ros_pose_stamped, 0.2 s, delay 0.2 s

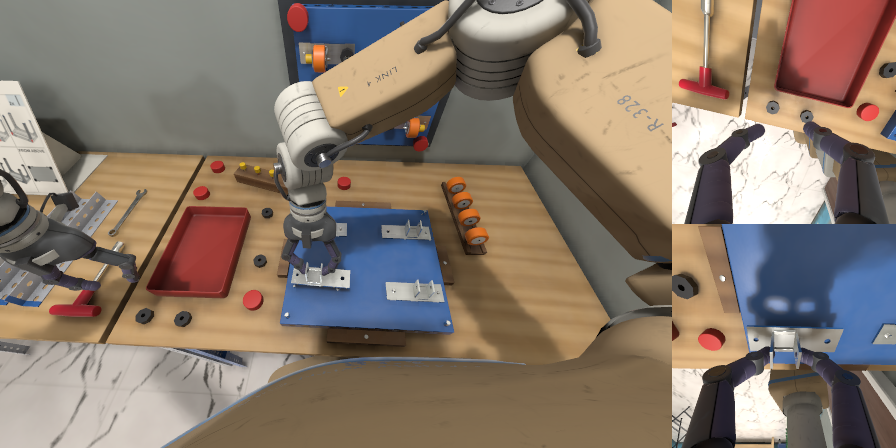R 310 -25 94, -24 7 -97, -31 -95 1, 23, tips 0 -19 144, 0 21 145. L 347 321 154, 0 0 -100, 0 -100 0, 45, tips 0 31 146, 0 -30 146. Base. Camera 91 -16 554, 56 -14 -81, -25 -97 0
right_pose: {position: {x: 0.3100, y: -0.0245, z: 0.0936}, orientation: {x: -0.979, y: 0.156, z: 0.127, w: 0.013}}
right_gripper: {position: 0.0231}
right_thumb: {thumb_x: 0.0000, thumb_y: -0.0187, thumb_z: 0.1440}
right_index: {index_x: 0.0000, index_y: 0.0210, index_z: 0.1454}
left_pose: {position: {x: 0.3471, y: 0.3209, z: 0.1536}, orientation: {x: -1.000, y: 0.000, z: 0.001, w: 0.000}}
left_gripper: {position: 0.0447}
left_thumb: {thumb_x: 0.0000, thumb_y: 0.0310, thumb_z: 0.1461}
left_index: {index_x: 0.0000, index_y: -0.0303, index_z: 0.1462}
base: {forward: 0.0000, left: 0.0000, turn_left: 0.000}

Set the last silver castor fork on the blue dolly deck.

right_pose: {position: {x: 0.3014, y: -0.0143, z: 0.0796}, orientation: {x: -0.980, y: 0.146, z: 0.130, w: 0.018}}
right_gripper: {position: 0.0083}
right_thumb: {thumb_x: 0.0000, thumb_y: 0.0201, thumb_z: 0.1188}
right_index: {index_x: 0.0000, index_y: -0.0343, index_z: 0.1009}
left_pose: {position: {x: 0.3472, y: 0.3207, z: 0.1536}, orientation: {x: -1.000, y: 0.000, z: 0.001, w: 0.000}}
left_gripper: {position: 0.0448}
left_thumb: {thumb_x: 0.0000, thumb_y: 0.0316, thumb_z: 0.1456}
left_index: {index_x: 0.0000, index_y: -0.0304, index_z: 0.1461}
